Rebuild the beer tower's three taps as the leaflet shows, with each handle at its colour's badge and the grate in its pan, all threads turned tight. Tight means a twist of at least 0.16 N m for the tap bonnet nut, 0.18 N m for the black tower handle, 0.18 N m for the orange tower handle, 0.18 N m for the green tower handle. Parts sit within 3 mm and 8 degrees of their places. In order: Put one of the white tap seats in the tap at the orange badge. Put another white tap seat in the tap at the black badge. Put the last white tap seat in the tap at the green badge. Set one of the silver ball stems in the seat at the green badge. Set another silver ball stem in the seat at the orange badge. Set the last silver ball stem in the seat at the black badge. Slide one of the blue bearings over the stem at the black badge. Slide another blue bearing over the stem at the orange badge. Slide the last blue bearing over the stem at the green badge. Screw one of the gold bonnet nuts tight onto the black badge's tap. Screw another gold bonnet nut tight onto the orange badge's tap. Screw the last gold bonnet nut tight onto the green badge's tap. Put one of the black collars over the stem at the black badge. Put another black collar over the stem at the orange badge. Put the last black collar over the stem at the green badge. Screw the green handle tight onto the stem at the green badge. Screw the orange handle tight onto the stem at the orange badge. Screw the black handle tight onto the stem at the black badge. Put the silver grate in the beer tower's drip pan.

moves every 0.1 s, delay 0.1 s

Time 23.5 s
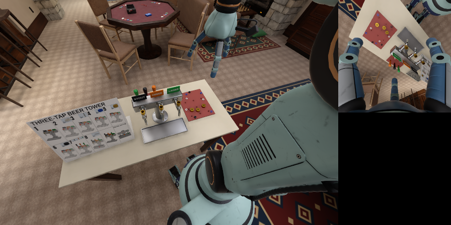C559 R539566347500600500413500452142t500418647i571541647m429541647e538505260

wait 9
R500502501t500501500i499500500m501500500
R500509505500501500500t500512500i490494500m510494500
R501519510500502500500
R501531516500505500500t500510499i491495499m509495499
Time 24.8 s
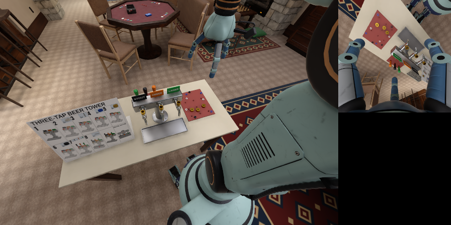C559 R539569348500600500412500452133t500425647i565537647m435537647e538505261

R502540521500508500500t500507499i491495499m509495499
R502545524501510500500t500506500i490495500m510495500
R502547524501511500500t500505500i490494500m510494500
R502546524501512500500t500506500i489494500m511494500
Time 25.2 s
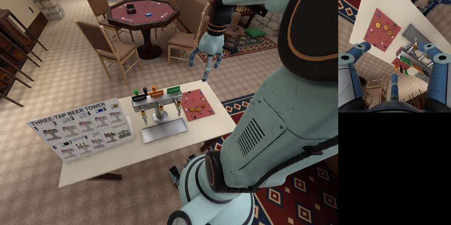C559 R539586357500600500407500464109t500435647i553531647m447531647e539506271

R502546523500512500500t500507500i490494500m510494500
R502546523501513500500t500508500i490494500m510494500
R502547524501514500500t500509500i490494495m510494495
R502546524501513500500t500509500i490494492m510494492
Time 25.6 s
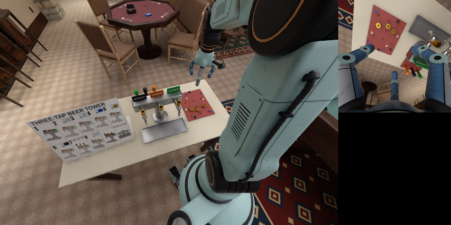C559 R540606368500600499402500482084t500444647i541524646m459524646e539510286

R502547524501513500500t500509500i488493487m512493487
R502547523501513500500t500511495i490494490m510494490
R502547523501513500500t500512492i490494494m510494494
R502547523501512500500t500512489i491495498m509495498
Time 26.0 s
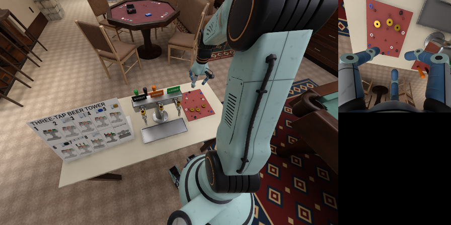C559 R541627378500600499400500501053t500457644i526515633m474515633e539518302

R501547522501511500500t500513491i495497500m505497500
R501546520501511500500t500510494i496497500m504497500
R502544518501509500500t500507497i497498500m503498500
R501533511501506500500t500505499
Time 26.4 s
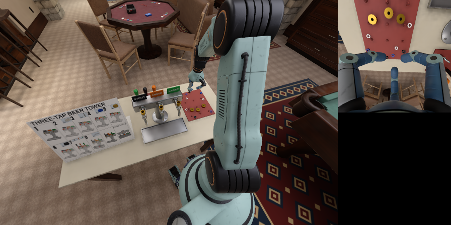C559 R542647387500600499402500518032t500472633i520511633m480511633e539529318

R500522504501503500500t500504500
R500512501t500505500
R500505500t500504499i498499499m502499499
Rt500502500i500501500m500501500
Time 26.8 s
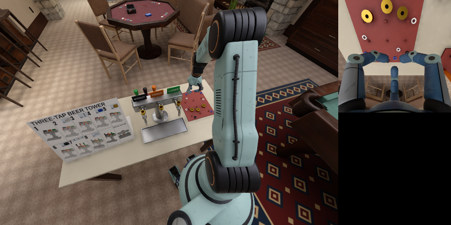C559 R542656389500600500402500522026t500478633i518510633m482510633e539535324

Ri500501500m500501500
R501500500
hold
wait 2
R495508503
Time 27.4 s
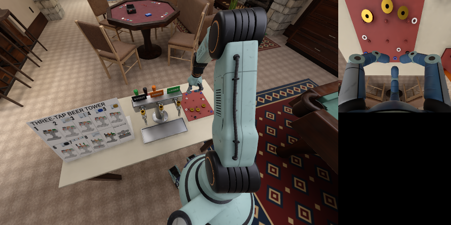C559 R542656389500600500402500521025t500479633i517511632m483511632e539536324

R490518507500501500500
R488528510
R488533510
R492530506
